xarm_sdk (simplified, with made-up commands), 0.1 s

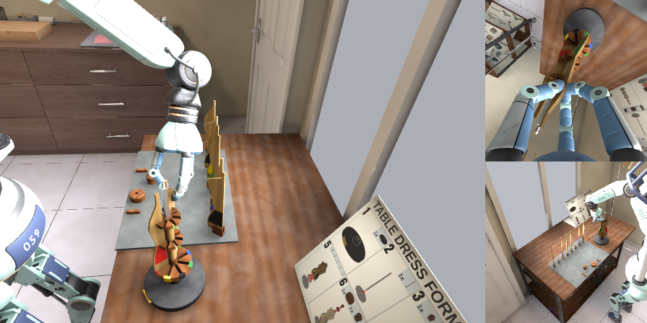R 459 -46 273, -11 -49 -86, 99 -6 -9, 1, tips 0 -11 146, 4 4 144, -7 3 146. Base. Camera 554 -508 717, 8 79 -61, 100 -4 7
arm.set_servo_cartesian([459.0, -46.0, 272.6, -174.0, 29.6, 89.8])
arm.set_gripper_position(3)
arm.move_thumb(0.0, -11.2, 146.3)
arm.move_index(3.8, 4.4, 143.6)
arm.move_middle(-7.2, 3.1, 145.9)
base.move(0.0, 0.0, 0.0)

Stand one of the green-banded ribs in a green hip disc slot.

arm.set_servo_cartesian([459.1, -46.0, 264.7, -174.0, 29.6, 89.8])
arm.set_gripper_position(45)
arm.move_thumb(0.0, 10.9, 133.2)
arm.move_index(-7.8, -15.4, 130.2)
arm.move_middle(2.8, -6.1, 138.9)
